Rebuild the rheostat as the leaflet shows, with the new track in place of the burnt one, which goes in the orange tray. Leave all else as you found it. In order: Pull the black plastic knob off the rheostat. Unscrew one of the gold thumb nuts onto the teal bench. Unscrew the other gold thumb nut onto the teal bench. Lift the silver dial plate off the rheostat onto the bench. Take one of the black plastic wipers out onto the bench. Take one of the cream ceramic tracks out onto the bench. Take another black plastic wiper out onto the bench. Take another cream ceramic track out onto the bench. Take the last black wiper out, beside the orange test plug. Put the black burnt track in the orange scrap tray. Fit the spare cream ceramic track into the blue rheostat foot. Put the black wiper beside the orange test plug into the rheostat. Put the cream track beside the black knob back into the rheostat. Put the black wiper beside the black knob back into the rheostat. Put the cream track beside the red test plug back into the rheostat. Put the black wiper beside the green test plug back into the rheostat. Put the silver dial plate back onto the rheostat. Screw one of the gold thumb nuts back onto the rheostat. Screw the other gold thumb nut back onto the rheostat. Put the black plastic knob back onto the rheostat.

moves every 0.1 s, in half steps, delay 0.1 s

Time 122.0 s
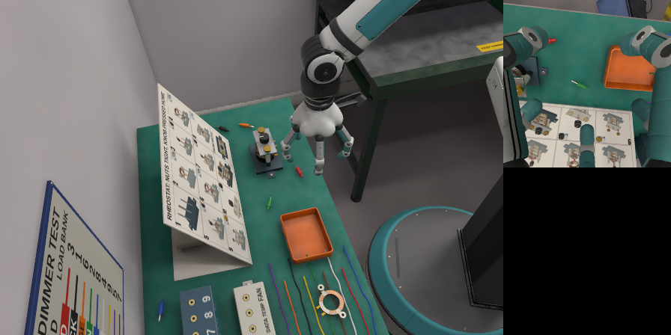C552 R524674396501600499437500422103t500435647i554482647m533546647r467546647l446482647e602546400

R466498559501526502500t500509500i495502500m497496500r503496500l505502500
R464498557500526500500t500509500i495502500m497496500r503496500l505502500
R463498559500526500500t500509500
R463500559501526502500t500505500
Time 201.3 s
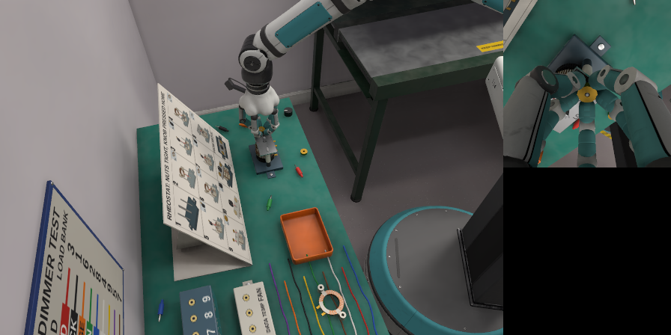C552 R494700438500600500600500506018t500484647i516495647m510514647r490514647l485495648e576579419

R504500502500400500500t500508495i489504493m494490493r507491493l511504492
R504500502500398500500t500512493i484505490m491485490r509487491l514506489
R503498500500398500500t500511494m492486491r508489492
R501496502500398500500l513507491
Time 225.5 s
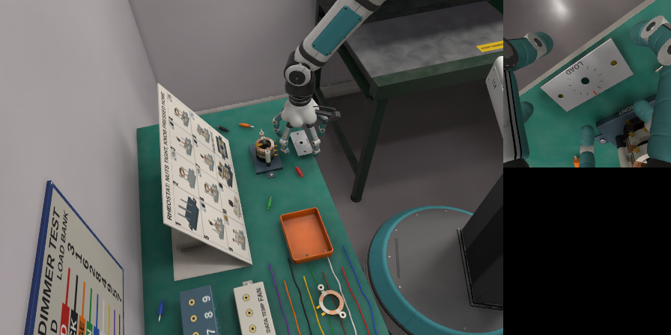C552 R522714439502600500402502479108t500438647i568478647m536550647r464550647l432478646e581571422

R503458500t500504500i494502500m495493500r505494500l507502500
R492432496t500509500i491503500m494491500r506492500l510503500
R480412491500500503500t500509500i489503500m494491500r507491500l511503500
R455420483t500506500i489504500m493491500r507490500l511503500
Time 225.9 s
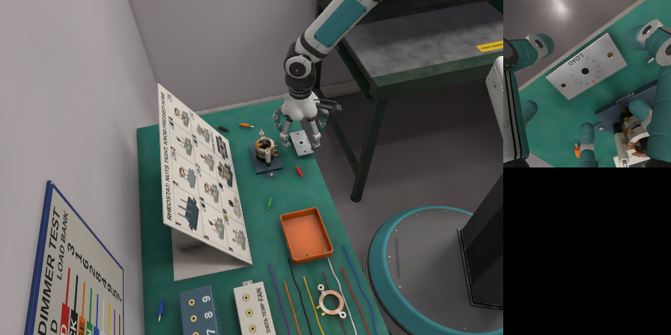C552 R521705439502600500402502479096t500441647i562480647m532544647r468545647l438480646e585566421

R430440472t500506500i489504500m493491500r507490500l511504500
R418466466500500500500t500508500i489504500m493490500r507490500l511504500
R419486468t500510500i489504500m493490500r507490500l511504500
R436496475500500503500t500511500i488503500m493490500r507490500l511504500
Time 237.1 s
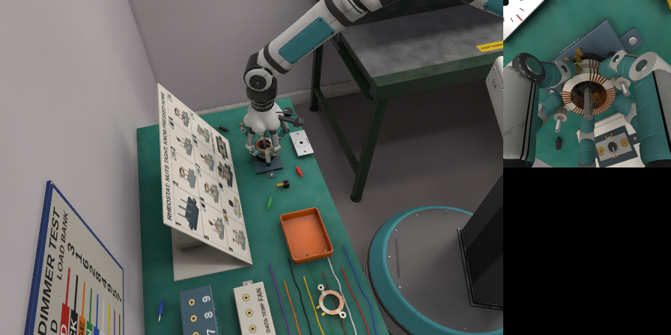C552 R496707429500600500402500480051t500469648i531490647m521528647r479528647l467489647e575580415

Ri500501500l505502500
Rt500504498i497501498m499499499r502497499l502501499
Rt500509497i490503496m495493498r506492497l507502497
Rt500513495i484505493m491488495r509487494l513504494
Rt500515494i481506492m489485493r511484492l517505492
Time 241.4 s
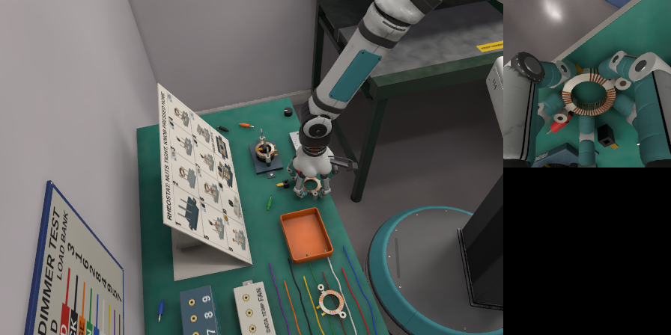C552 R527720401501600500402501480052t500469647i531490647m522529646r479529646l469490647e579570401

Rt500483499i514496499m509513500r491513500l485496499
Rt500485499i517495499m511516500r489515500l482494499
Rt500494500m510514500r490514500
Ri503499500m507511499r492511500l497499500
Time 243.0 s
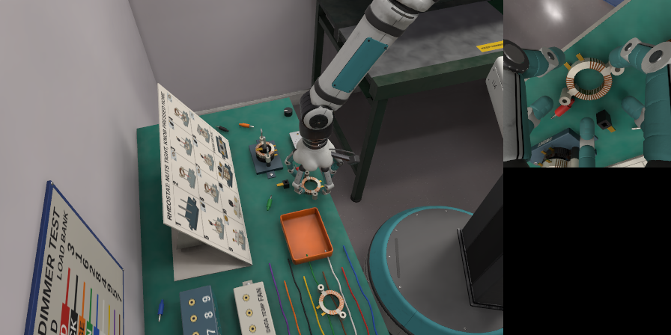C552 R527711401501600500402501480075t500456646i542486647m527537647r473537647l457486646e584563401

R496428508t500511500i489504500m494491500r506491500l511503500
R482422520t500511500i489504500m493491500r507491500l511504500
R464430535t500511500i489504500m493490500r507490500l511504500
R448450547500500500500t500511500i489504500m493490500r507490500l511504500
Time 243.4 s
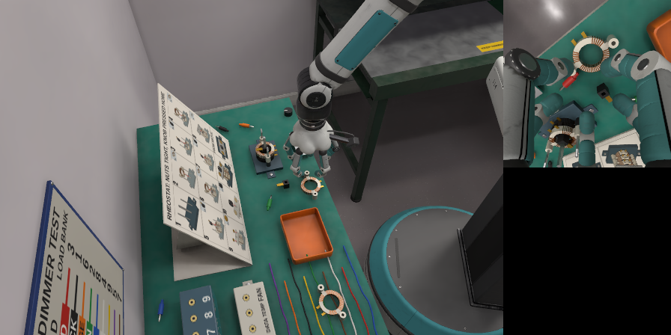C552 R524697404501600500402501480052t500467646i531490647m521528647r479528647l468490647e589557402

R437470556t500505500i494502500m496494500r503496500l505501500
R432486563501498502500t500505500i495501500m497495500r503496500l505501500
R431494564t500502500i496501499m498497499r502497499l503501499
R437498559t500506498i491503496m495493496r506492496l509503496
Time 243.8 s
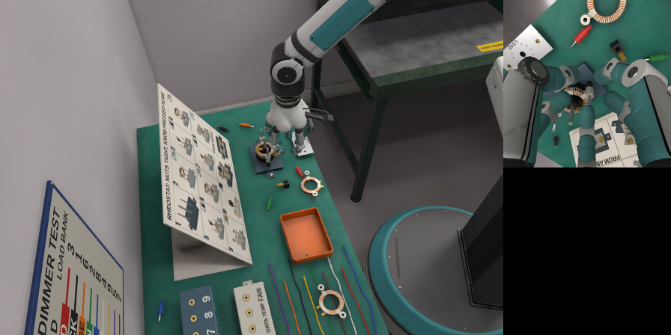C552 R510691416501600500402501479035t500476647i523492647m515521647r484521647l476492647e587560408

R445498553t500501500i499500500m499499500r502498500l502501500
R453498544500500503500t500503498i496501498m497496498r503497498l504501498
R465498533t500498501i504499502m501502502r499502502l497499502
R479498522
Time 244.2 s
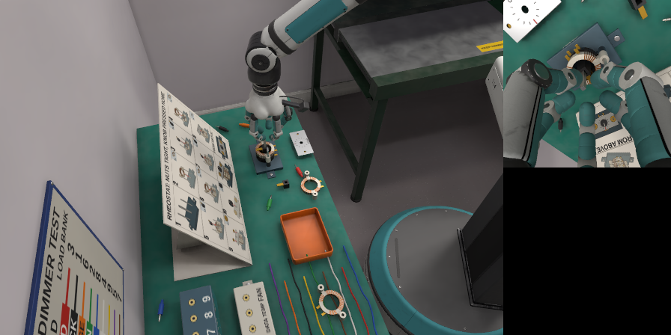C552 R498691427500600500402500479026t500479645i518494645m512517645r488517645l481494645e581569413

hold
hold
hold
hold
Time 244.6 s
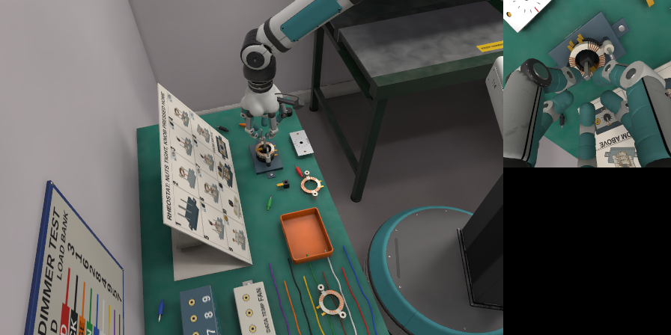C552 R496691429500600500402500479030t500477646i522493647m513518647r487519647l478493647e579571414

R501518502
R501538502
R501548502
R503550500
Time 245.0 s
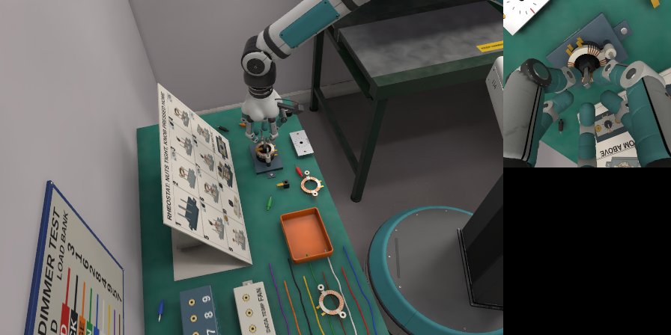C552 R496697429500600500402500479030t500477646i522493647m513518647r487519647l478493647e578574415

R503546500
R501538502
R501528502
R503520500
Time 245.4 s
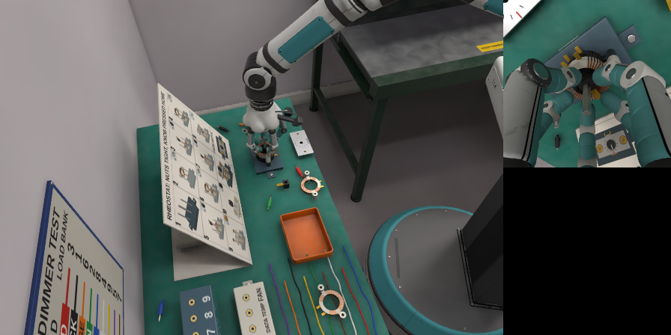C552 R496707429500600500402500479030t500477646i522493647m513518647r487519647l478493647e575580415

R503510500
hold
hold
Rt500503500i497501500m498497500r502497500l503501500
Rt500505500i495502500m497496500r503496500l505502500
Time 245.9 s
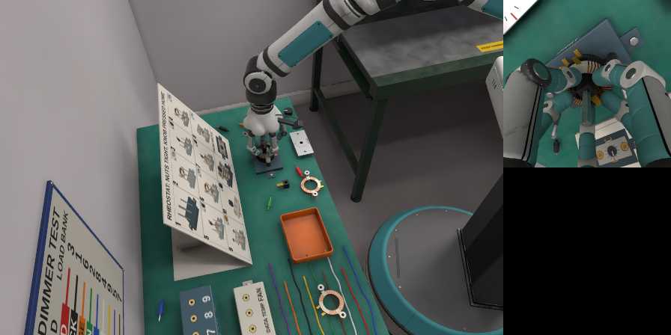C552 R496709429500600500402500479029t500477646i521493647m513518647r487519647l478493647e574581415

Rm497496500r503496500
Rt500505500i495502500m497496500r503495500l505502500
Rt500505500i495502500m497496500r503495500l505502500
Rt500505500i495502500m497495500r503495500l505502500
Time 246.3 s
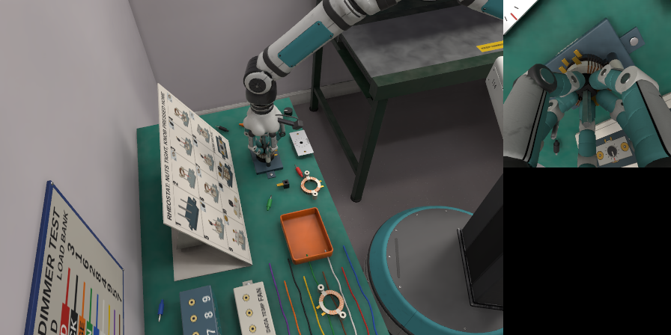C552 R496709429500600500402500479018t500483646i516495647m510514647r490514647l483495647e574581415

Rt500503500i494502499m499499499r501499499l505502499
Rt500502499i497501498m498497498r503497498l502501499
Rt500505497i493502495m495493495r506493495l507502496
Rt500508495i489504493m492489493r508488493l511503493
Rt500509495i487504492m491488492r509487491l513504492
R503496500r509488492l512504493
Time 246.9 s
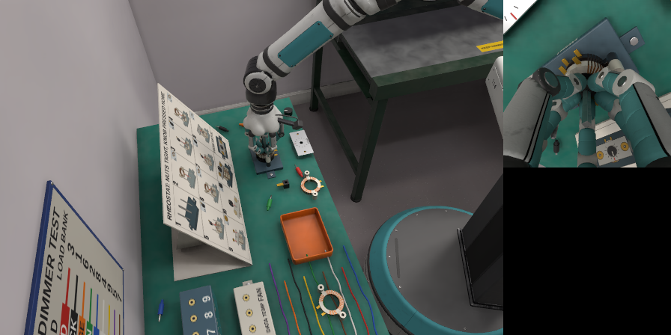C552 R496709429500600500402500479014t500486646i514496647m509512647r491512647l487496646e574581415

R504484502m492489493r508488492
R504470502i488504493
R504458502
R503454500
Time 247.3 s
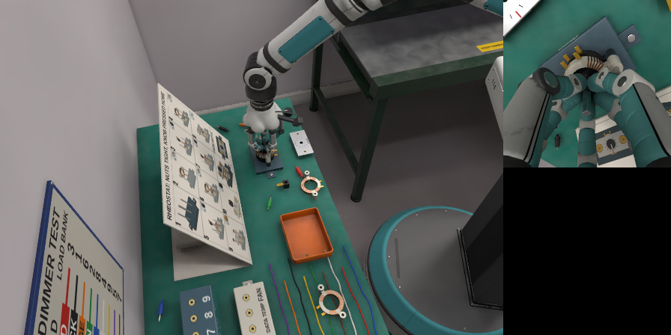C552 R496705429499600500402500479014t500486646i514496646m509512647r491512647l487496646e575579415

R503454500
R504454502
R504456502
R504460502
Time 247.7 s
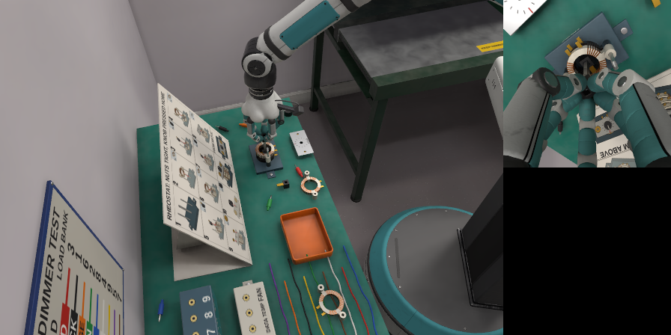C552 R496695429499600500402499479014t500486646i514496646m509512647r491512647l487496646e578574415

R503476500
hold
hold
hold
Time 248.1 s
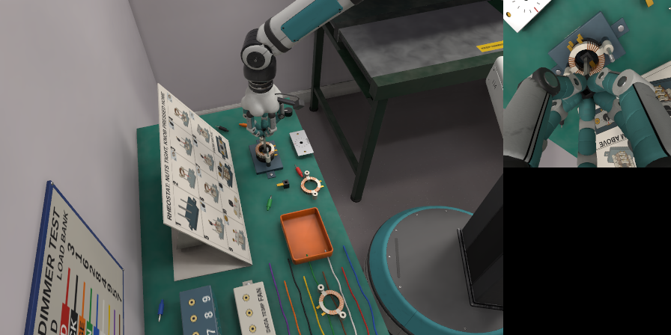C552 R496691429500600500402500479014t500486646i514496646m509512647r491512647l487496646e579571414

R506498526
R509498552
R512498578
R514498597500500503500
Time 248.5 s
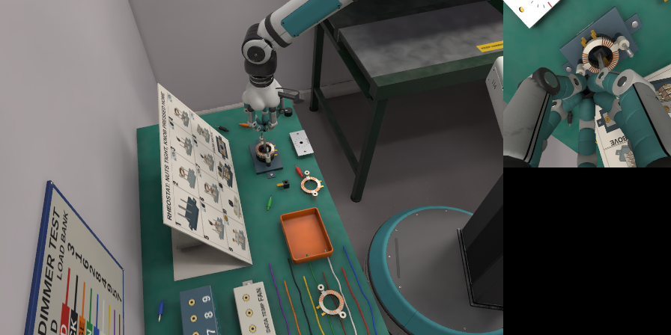C552 R497691436500600500402500479014t500486646i514496646m509512647r491512647l487496646e580571417

R515498607
R514498610501502502500
R516502608501502502500
R516512605
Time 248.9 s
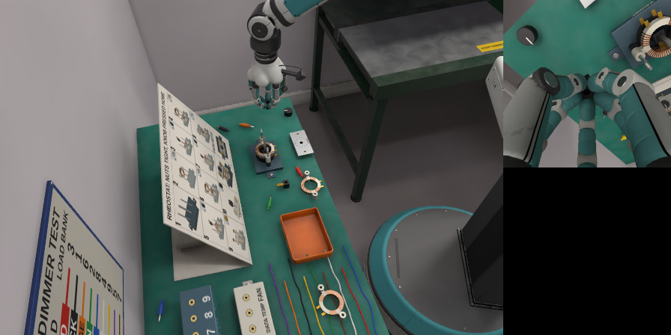C552 R500692459499600500402499480014t500486646i514496646m509512647r491512647l487496646e581574427

R513534592501500502500
R511556576501502502500
R508570548
R505572522503500503500
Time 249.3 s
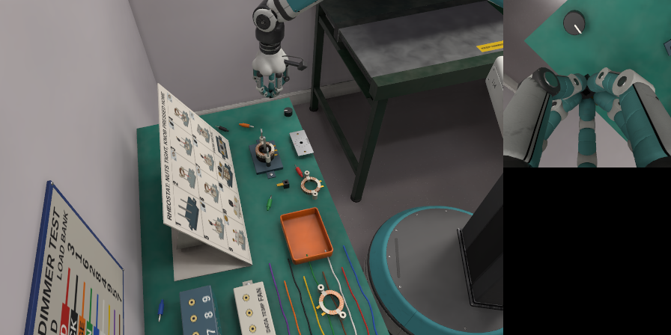C552 R502703479498600500402498481014t500486646i514496646m509512647r491512647l487496646e580585439

R502564506
R503552500
R503538497
R502526499t500509495m493489494r507488493l512503494
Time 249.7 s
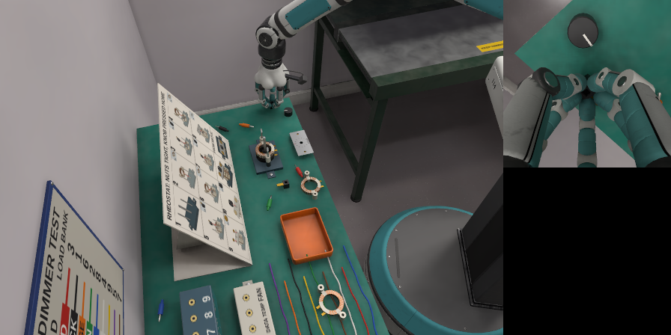C552 R503715480497600501402497481014t500486646i514496646m509512647r491512647l487496646e579591441

R502512499
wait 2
R503500500
Rt500507497i491502496m495492495r506491495l509502495
R503500500498502501500t500502499i497501499m498497499r502497499l503501499
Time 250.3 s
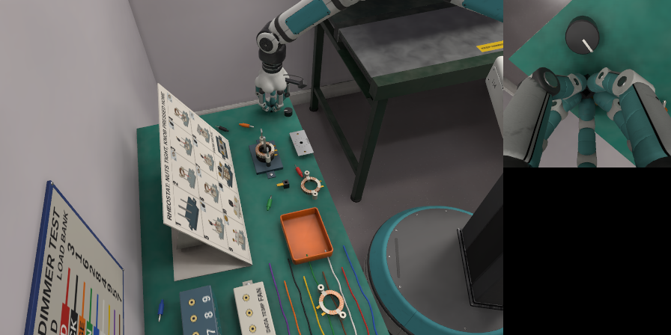C552 R503717480496600501402497480014t500485647i514496646m509512647r491512647l487496647e578594441

Rt500499500i501500500m500501500r500501500l499500500
hold
Ri501500499m500501499r499501499
R502500499t500499500m501501500l499499500
Rt500497500i503499500m502502500r498502500l497499500
Rt500492500i506498500m504506500r496506500l492497500
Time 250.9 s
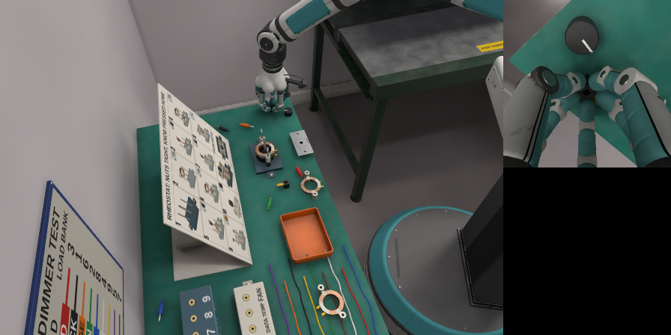C552 R503717480496600500402496481017t500484647i515495646m510514647r490514647l485495647e578594441

R502496499t500490499i509497500m506509499r493510499l490497499
R502478499t500489499i511496500m507509499r493510499l489496499
R502456499t500490500i511496500m507509500r494509500l489496500
R502432499500498497500t500489500i512496500m506509500r494508500l489496500
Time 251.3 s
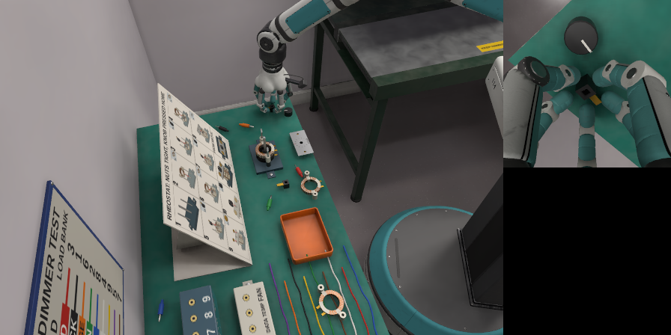C552 R503716479496600500402496481036t500474646i523493646m515521646r484521646l476492646e578593441

R501418492t500489500i512496500m506509500r494508500l489497500
R499414473t500489500i512496500m507509500r493509500l489497500
R496424451t500489500i511496500m507510500r493510500l489496500
R493446428t500492500i509497500m506508500l491497500
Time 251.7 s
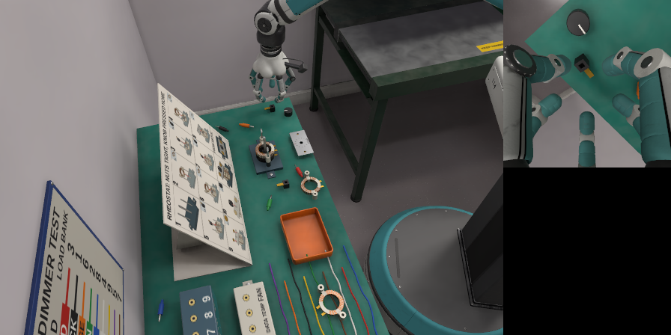C552 R502700477497600501402497480062t500460646i537488646m522531646r477531646l463488646e581582438

R490468412499498498500r497505500
R491484407
R490494405500500497500
R491498404
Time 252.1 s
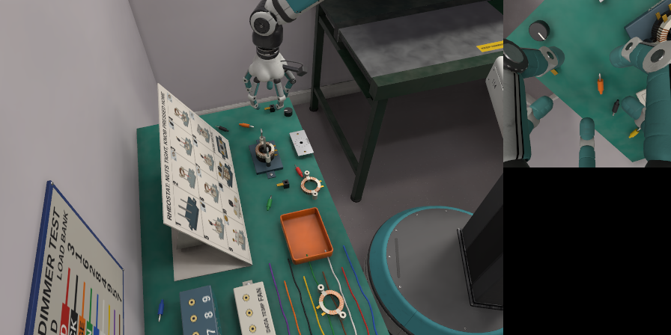C552 R500692459498600500402498480079t500452646i545485646m528539646r472538646l455485646e582573429

R493498405499500498500
R492498414499498498500
R493498425
R494498443
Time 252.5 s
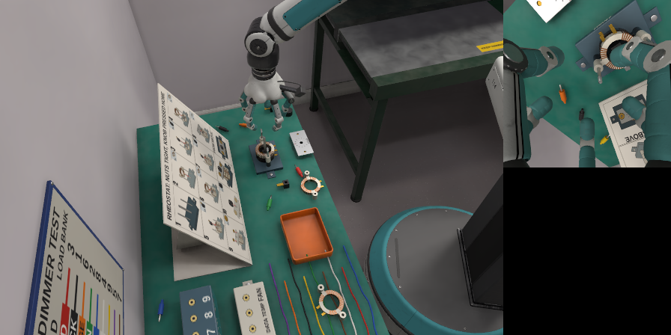C552 R497691439499600501402499480080t500452646i546485646m528539646r472539646l455485646e580571419

R497498461499500498500
R499498480
hold
hold
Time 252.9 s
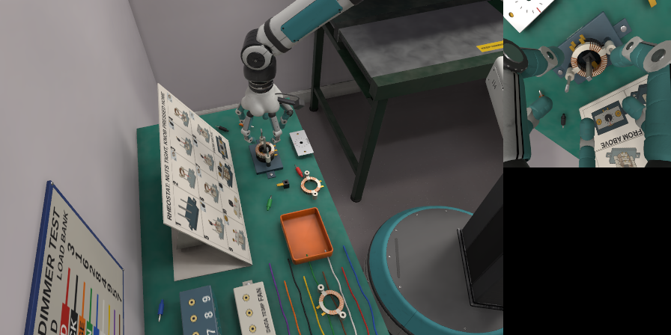C552 R496691429500600501402500479080t500452646i546485646m528539646r472539646l455485646e579571414

hold
R504520502
R504544502
R503558500
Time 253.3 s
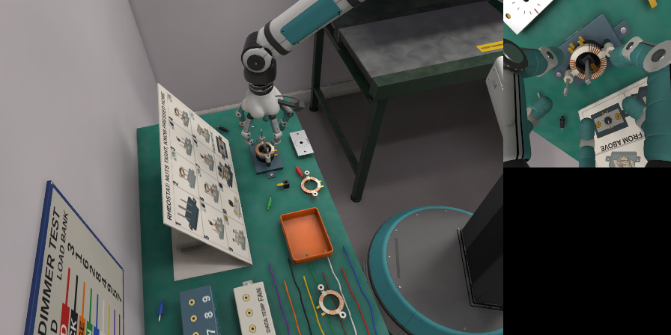C552 R496695429500600500402501479080t500452646i546485646m528539646r472539646l455485646e579572414

R501560502498500501500
R503554500
R501544502
R501532502
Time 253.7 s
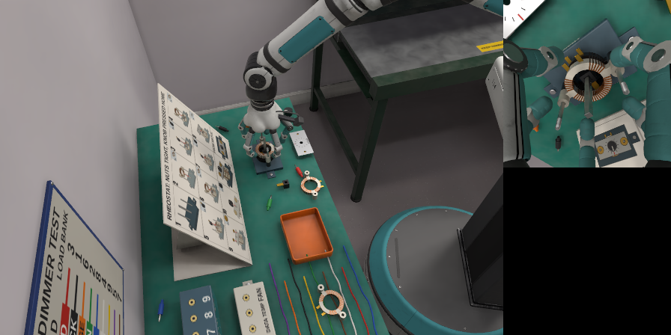C552 R496707429500600500402500479080t500452646i546485646m528539646r472539646l455485646e575580415

R503524500
R503510500
hold
hold
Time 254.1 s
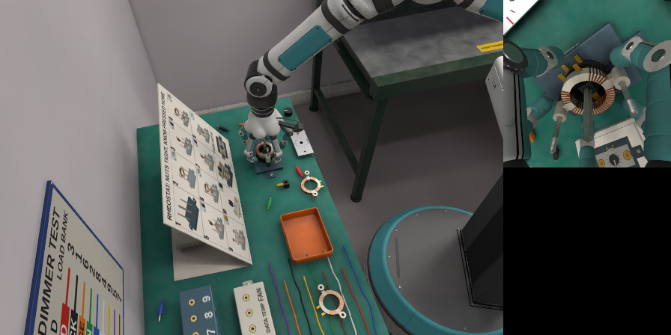C552 R496712429500600500402500479080t500452646i546485646m528539646r472539646l455485646e573583416

Rt500503500i497501500m498497500r502497500l503501500
Rt500504500i496501500m497496500r503496500l504501500
Rt500504500i496501500l504501500
Rt500504500i496501500m497496500r502496500l504501500
Rt500504500i496501500m497496500r502496500l504501500
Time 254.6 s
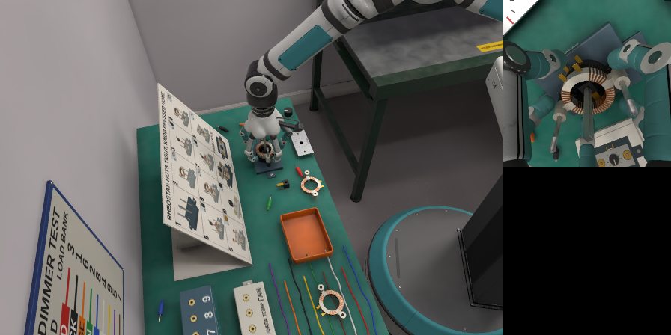C552 R496712429500600500402500479071t500456646i542486646m526536646r475535646l458486646e573583416

Rt500504500i496501500r502496500l504501500
Rt500504500i496501500m497496500r503497500l504502500
Rt500504500i496502500m497496500r503497500l504502500
Rt500504500i496502500r503497500l504502500
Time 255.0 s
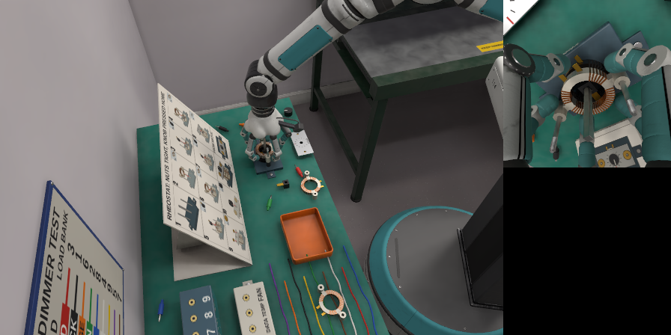C552 R496712429500600500402500479061t500461646i538487646m523531646r477531646l462488646e573583416

Rt500504500i496502500m497496500r502497500l504501500
Rt500504500i496501500m497496500r502497500l504501500
Rt500504500i496501500r499500500l504501500
Rt500504500i496502500m501501500r500501500l504502500
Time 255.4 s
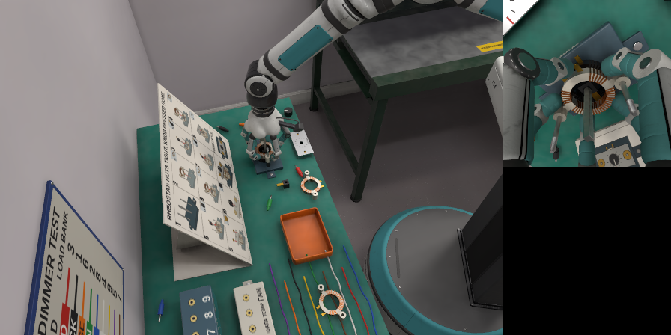C552 R496712429500600500402500479053t500466646i533489646m520528647r479528647l467489646e573583416

Rt500504500i496502500m501501500l504502500
Rt500504500i496502500l504502500
Rt500499500i499501500l499500500
Rt500503499i494502498m495493498r504494498l506502498
R501498502t500508497i488504495m491488495r508489496l512504495
R501484502t500512495i483506492m489485492r510485493l517506492
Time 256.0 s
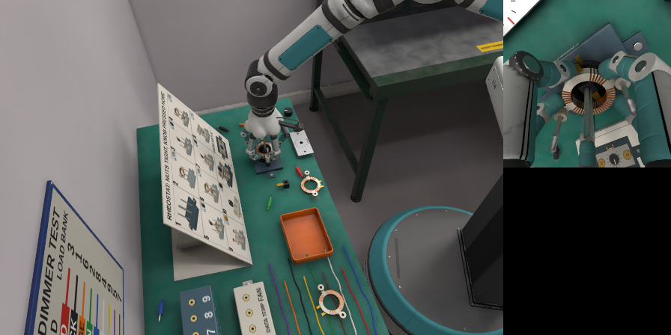C552 R496712429500600500402500479051t500469646i530490647m520528647r480528646l470490647e573583416

R501470502m490486493
R503458500r509488494
R501454502
R501454502i485505493
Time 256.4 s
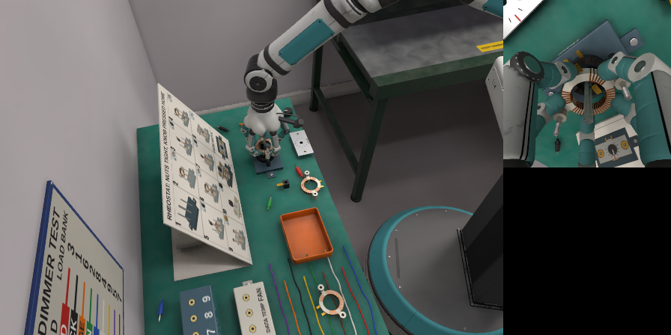C552 R496705429500600500402500479049t500470646i529490646m520527646r480527646l471490646e576578415

R501454502l516505493
R501454502
R503460500
R504476502
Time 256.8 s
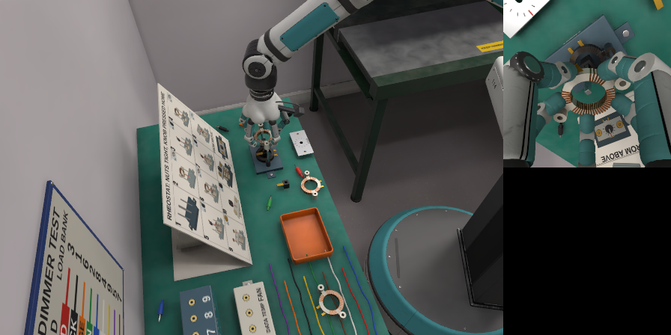C552 R496696429500600500402500479049t500470646i529490646m520527646r480527646l471490646e579573415

hold
R501498502
hold
R504496505
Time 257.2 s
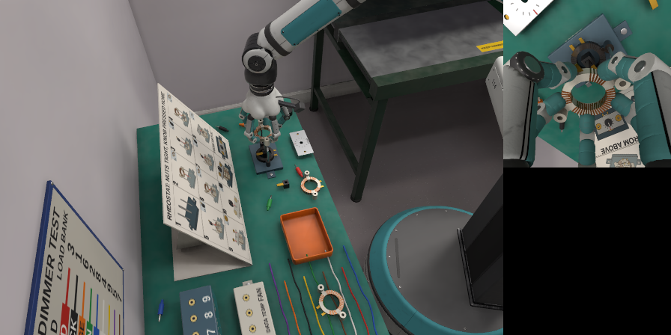C552 R496694429500600500402500479049t500470646i529490646m520527646r480527646l471490646e579572415

R508498522
R514498545
R523498572
R530498591
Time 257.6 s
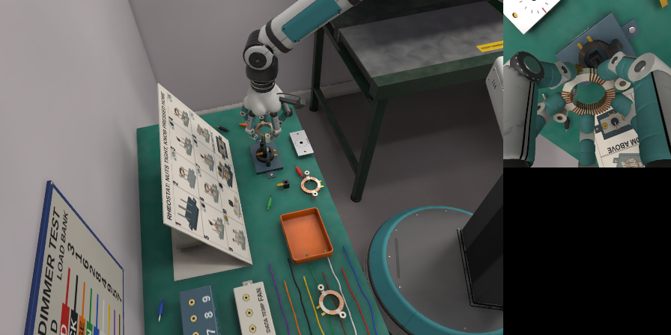C552 R498694434500600500402500479049t500470646i529490646m520527646r480527646l471490646e579572417

R532504600
R531514598502500499500
R527538587
R522558568
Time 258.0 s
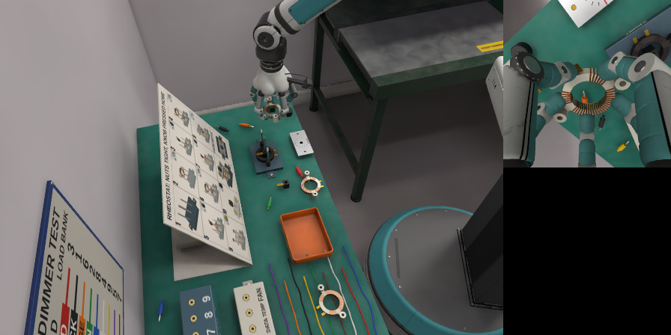C552 R505697457500600500402500479049t500470646i529490646m520527646r480527646l471490646e581575429

R514570540
R507570518500500500500
R504562505
R503550500
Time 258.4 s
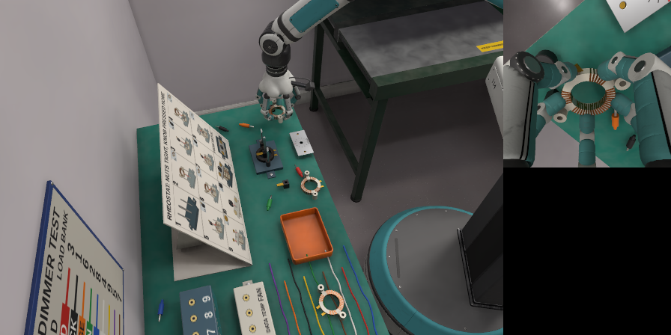C552 R507710464501600500402501479049t500470646i529490646m520527646r480527646l471490646e579582434

R503536500
R503524500
R502510499
R502502499
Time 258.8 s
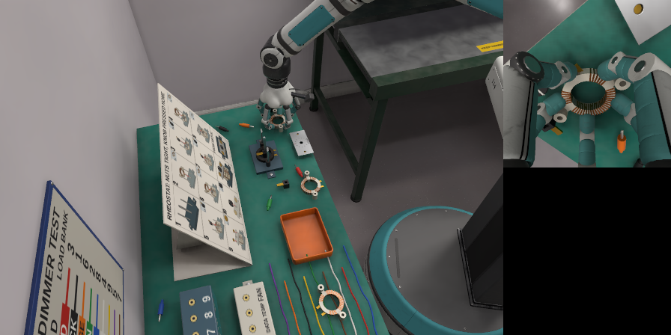C552 R507719465501600500402501479049t500470646i529490646m520527646r480527646l471490646e577589435

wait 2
Rt500505498i492502497m495494497r505494497l508502497
Rt500501500i499500500m500499500r500499500l501500500
Rt500499500i501500500m500501500r500501500l499500500
Rm500501500r500501500
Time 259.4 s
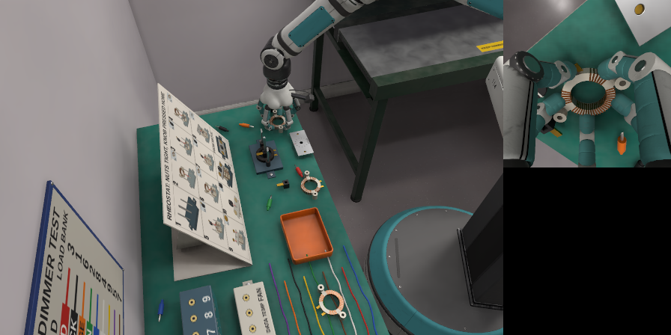C552 R507720464501600500402501479051t500469646i530489646m521528646r479528646l469490646e577589435

Rt500499500i501500500m500501500r500501500l499500500
Rm501501500r499501500l499500500
Rt500495500i505499500m503504500r497504500l495498500
Rt500489500i511497500m506508500r494509500l489497500
Rt500483500i516495500m509513500r491513500l484496500
Rt500488500i517495500m510514500r490514500l483495500
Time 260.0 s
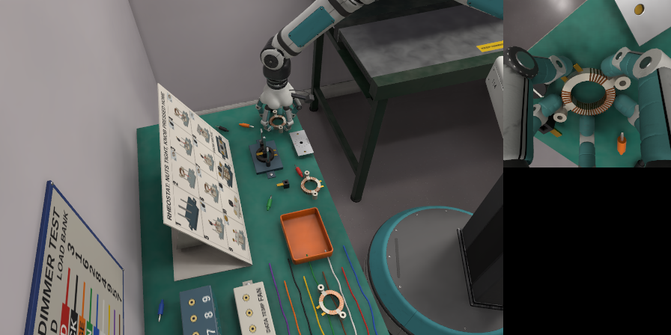C552 R507720464501600500402501479064t500461646i536488646m524532646r476533646l464488646e577589435

Rt500495500i513496499m508512500r491512500l486496500
Ri509498499m505508500
R503492500i499500500
R503480500i496502501m501502501r498502501l499500500
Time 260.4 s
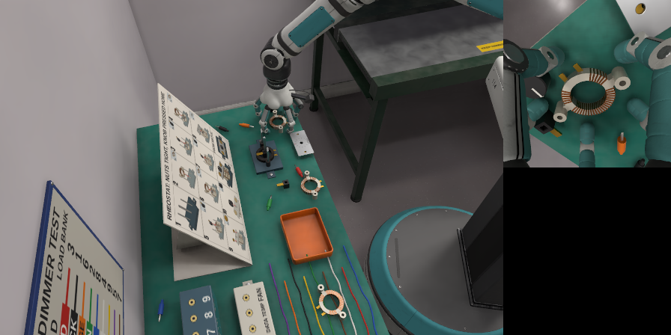C552 R507720464501600500402501479090t500452647i551484646m532545646r467545646l449484646e577589435

R501470502i494502501m497496501r503496501l505501501
R503470500m495493501r505493501l507502501
R503476500m495493500r506493500
Rr504495500
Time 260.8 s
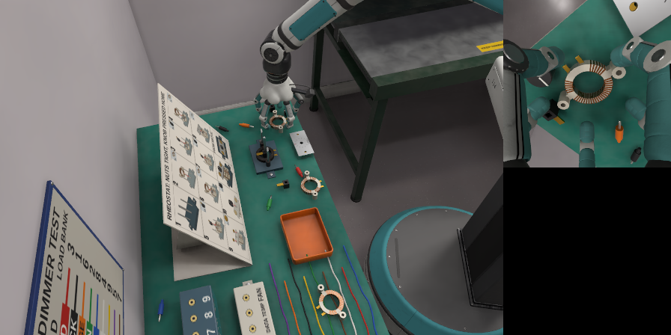C552 R507714464501600500402501479084t500453647i546485646m530541647r469542647l453485647e578585434

R500496500
hold
hold
hold
R503476500t500502500i498500500m499498500r501498500l502501500
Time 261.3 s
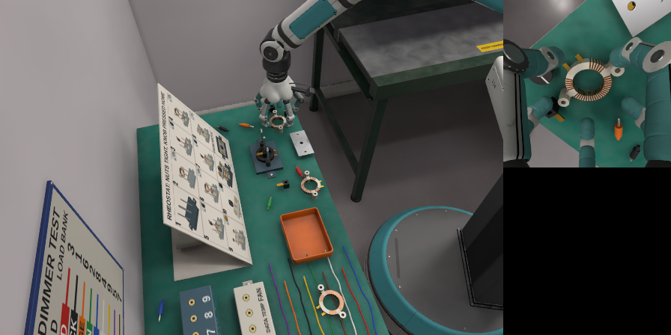C552 R507714464501600500402501479079t500453647i545486646m528539647r472539647l455485647e578584434

R502452499t500505500i495501500m497496500r503496500l506502500
R498428491t500508500i492502500m495493500r505493500l509503500
R497416477t500510500i490503500m494491500r506491500l510503500
R486422452t500511500i489504500m493491500r507491500l511503500
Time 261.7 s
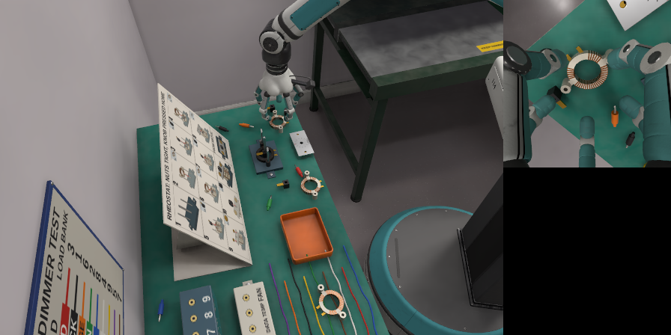C552 R507702463500600500402500479067t500459647i540487647m524534647r475534647l461487647e582575431

R479442427t500511500i489504500m493490500r507490500l511504500
R474466411500500500500t500511500i489504500m493490500r507490500l512504500
R473484406t500503500i497501500m498497500r502497500l503501499
R475496409t500505498i493502497m496494497r504494497l508502497
